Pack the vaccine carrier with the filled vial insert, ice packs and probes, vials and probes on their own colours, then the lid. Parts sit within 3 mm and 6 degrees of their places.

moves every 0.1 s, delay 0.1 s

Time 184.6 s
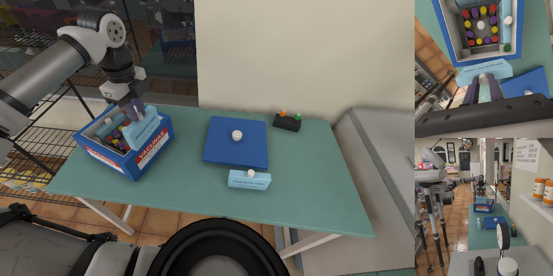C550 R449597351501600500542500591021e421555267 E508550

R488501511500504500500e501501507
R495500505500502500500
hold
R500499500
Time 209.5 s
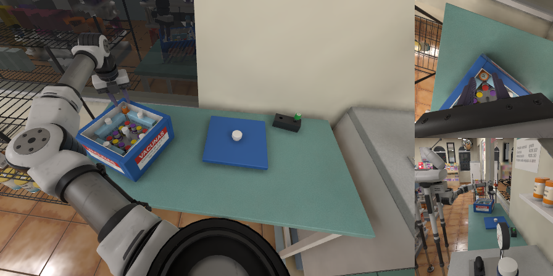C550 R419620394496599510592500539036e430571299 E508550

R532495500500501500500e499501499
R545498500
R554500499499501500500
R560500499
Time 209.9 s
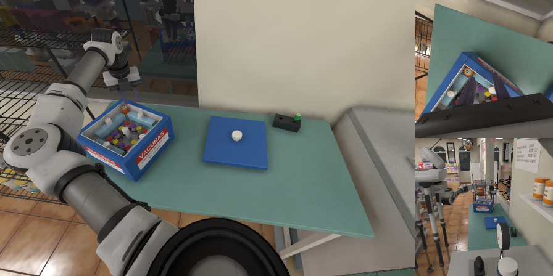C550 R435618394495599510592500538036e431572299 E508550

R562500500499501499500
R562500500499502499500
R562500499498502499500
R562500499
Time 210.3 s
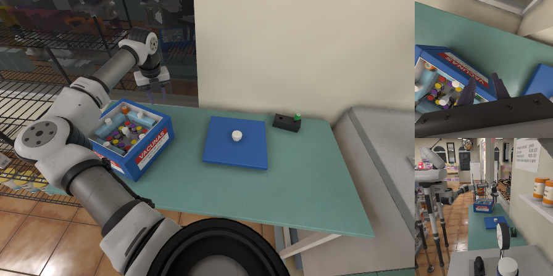C550 R462618393496600509593501536036e435571305 E508550

R562500499499501499500
R562500499499502499500
R562500499498502499500e524502524
R562500499498501499510e527502525
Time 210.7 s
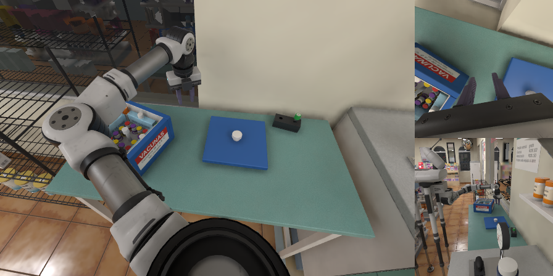C550 R489618393497600507594501534036e444570314 E508550

R562500499499501499500e530499525
R562499499499502500500e532500524
R562499499e536499524
R562500500499501499500
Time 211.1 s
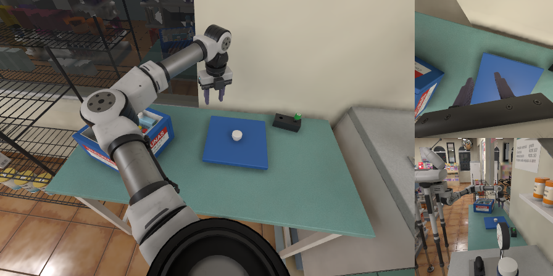C550 R516618392498600505595501532046e458570325 E508550

R562501500498501499500
R562499499499502499500
R562500499499502499500
R562500499499501499500
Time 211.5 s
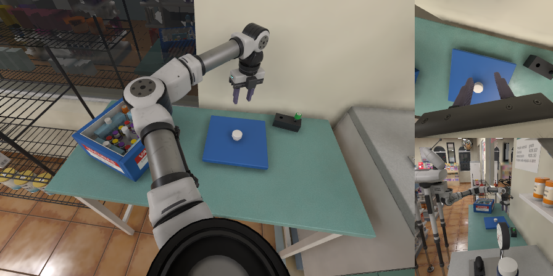C550 R543617392499600503595501530046e478569334 E508550

R562500499499501499500
R562500499
R562500499499501499500
R561501499499502499500
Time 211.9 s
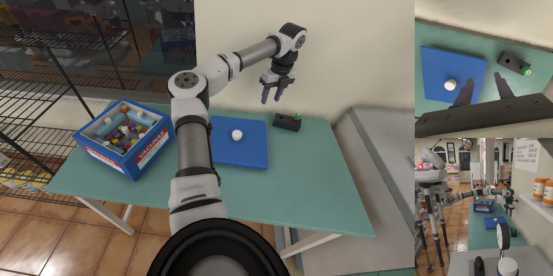C550 R571617392499600501596500529046e502568338 E508550

R556502499
R549503499500501500500
R536511500
R523519500
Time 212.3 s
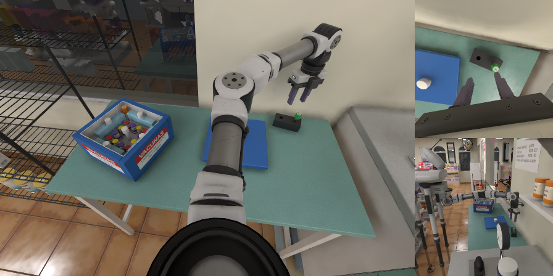C550 R594618391500600499596500527046e525570336 E508550

R511523501
R504522500
R500516500
R500507500
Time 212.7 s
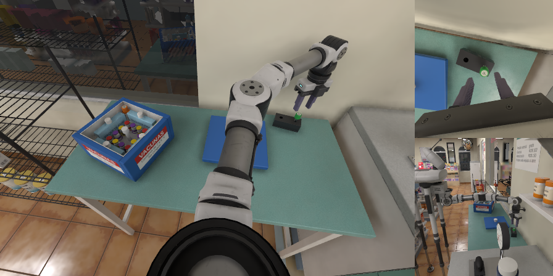C550 R599628391500600500596500527046e527574336 E508550

R500502500
R500501500
hold
hold
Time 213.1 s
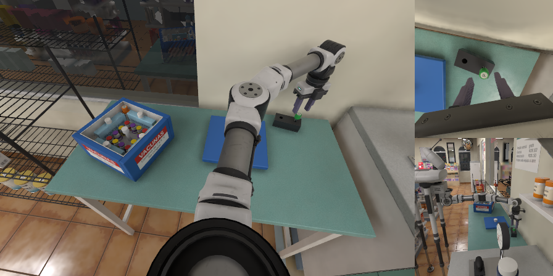C550 R599629391500600500596500527046e527574336 E508550

R500506500
R500513500
R500515500
R500512500500500500468
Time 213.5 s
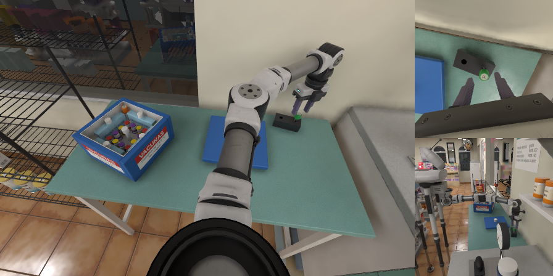C550 R599632391500600500596500527046e527577336 E508550

R500507500
R500504500
hold
hold
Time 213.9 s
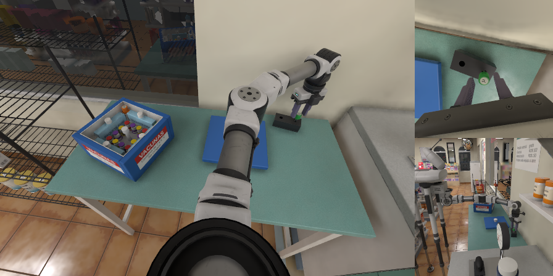C550 R599635391500600500596500527028e527578336 E508550

hold
hold
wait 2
R500493500
R500484500
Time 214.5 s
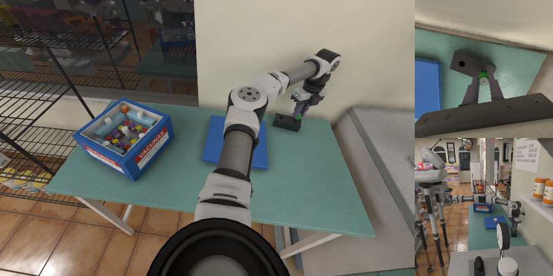C550 R599635391500600500596500527022e527577336 E508550

R499470500
R496459499
R487452498500501500500
R476451497
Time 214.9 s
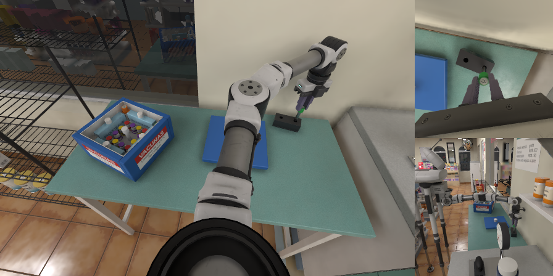C550 R597621391500600500596500527022e524569336 E508550

R462455496500501500500
R451462494500502500500
R443476493
R439489493499501500500e439499498
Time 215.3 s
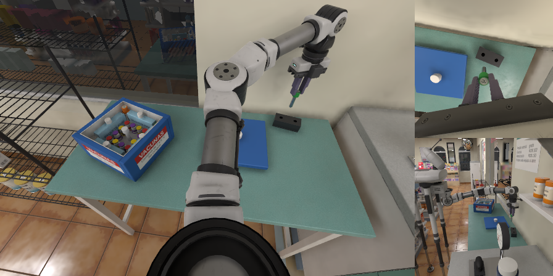C550 R579603389500600501597500525022e503561337 E508550

R438496493499502500500
R438499493
R439501492499502500500e444491483
R439501492e446490479
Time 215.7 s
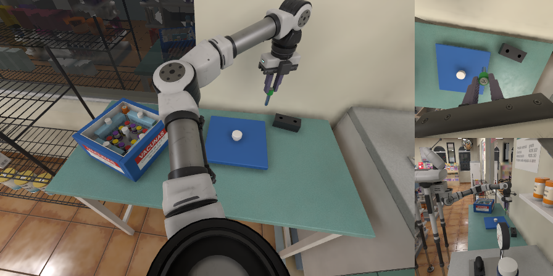C550 R553601386500600500597499523022e477560332 E508550

R438500492500501500500e449497478
R438501493500502500500e453502477
R439501493
R439500492499502501500
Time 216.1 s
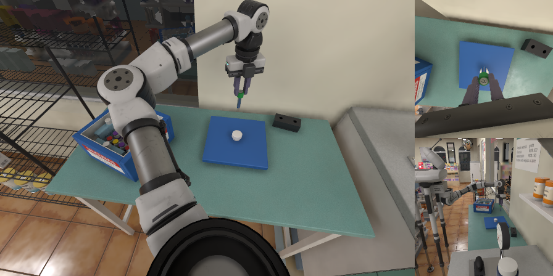C550 R525602382501600500598499520022e456560322 E508550

R439500492
R439500493500501500500e465495468
R439500493500502500500e468489465
R439499492e472493467
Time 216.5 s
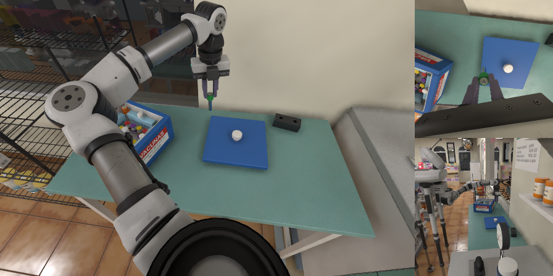C550 R499602379500600500598500518022e441558308 E508550

R439500492500501500500
R440500493500502500500
R442500493
R447500493500501501500
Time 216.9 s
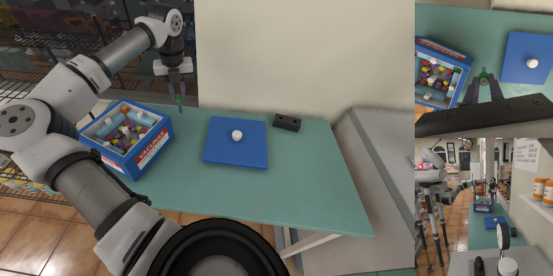C550 R472602376501600500599499515022e430560295 E508550

R459501495
R472503497
R485510499500501500500
R494517499
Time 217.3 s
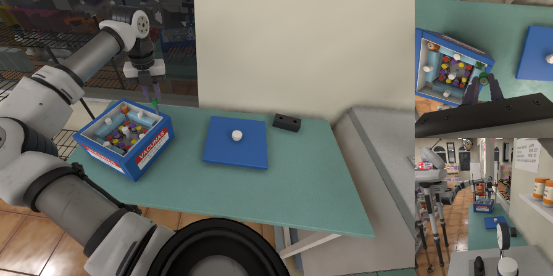C550 R456603374500600500599500514022e427562289 E508550

R498521500
R500521500
R500515500
R500508500
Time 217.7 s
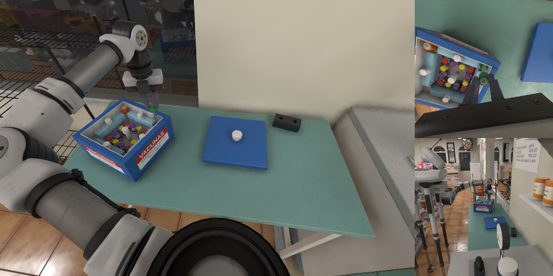C550 R455611373500600500599500513022e426566289 E508550

R500503500
hold
hold
hold
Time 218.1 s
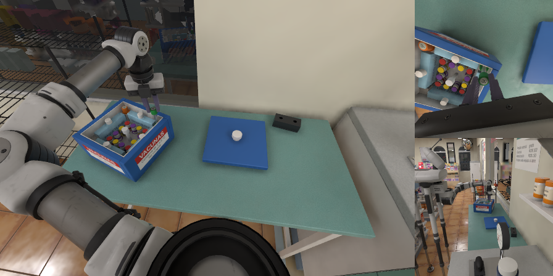C550 R455613374500600500599500513022e425566289 E508550

R501500500
R501501499
R501503499
R500505499
R500505500
